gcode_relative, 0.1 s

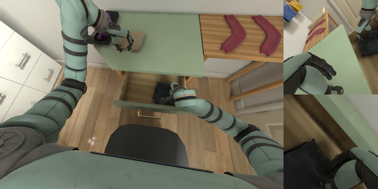R 424 -113 679, 0 0 -100, 100 0 0, 16, tips 12 25 104, 18 54 105, 3 54 105. L 526 141 875, 0 0 -100, -40 92 0, 24, tips 13 -21 105, 18 -57 105, 4 -58 105. Base. Camera 208 10 1201, 33 8 -94, 13 -99 -4

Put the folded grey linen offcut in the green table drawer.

T1 G91 G1 X0.1 Y-7.2 Z0.8 A0.0 B0.0 C0.0 S16.4
T2 G91 G1 X0.0 Y0.0 Z0.0 A0.0 B0.0 C0.0 S23.8
